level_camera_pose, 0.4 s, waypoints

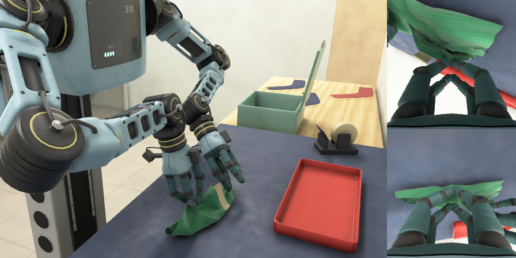R -3 435 708, 28 96 2, 41 -14 90, 0, tips 18 -3 131, 19 8 133, -19 5 132, -19 -4 132. L 104 432 780, 47 66 -59, 37 45 81, 0, tips 19 6 129, 19 -7 131, -19 -5 132, -19 4 132. Base. Camera 485, 0 35 94, 100 -1 0
R499609427528596502541486590000t500500500i500500500m500500500r500500500 L526608445547566441537545581000t500500500i500500500m500500500r500500500 B500500500

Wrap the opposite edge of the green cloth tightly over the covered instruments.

R501610432526597503541486590000t501532476i500452455m500455456r500545456 Lt500472481i500543462m500544458r500455456
